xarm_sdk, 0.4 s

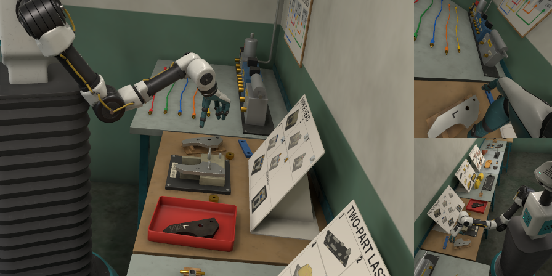R 563 -134 111, -1 0 -100, 87 49 -1, 96, tips 15 -10 124, 23 99 126, 6 105 125, -10 40 66, -21 39 59. Base. Camera -95 -1536 764, 38 82 -42, 92 -38 9
arm.set_servo_cartesian([563.4, -134.2, 110.6, -179.6, 0.0, 119.5])
arm.set_gripper_position(850)
arm.move_thumb(14.7, -10.0, 123.7)
arm.move_index(23.4, 99.2, 126.3)
arm.move_middle(6.1, 104.8, 125.2)
arm.move_ring(-9.7, 40.0, 65.6)
arm.move_little(-21.0, 39.3, 59.3)
base.move(0.0, 0.0, 0.0)

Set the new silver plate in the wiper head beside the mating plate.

arm.set_servo_cartesian([564.3, -131.3, 75.3, -180.0, -0.1, 119.0])
arm.set_gripper_position(849)
arm.move_thumb(14.4, -9.9, 124.2)
arm.move_index(24.0, 103.2, 124.8)
arm.move_middle(6.1, 104.6, 125.2)
arm.move_ring(-9.8, 39.9, 65.6)
arm.move_little(-20.7, 39.3, 59.3)
base.move(0.1, 0.0, 0.0)
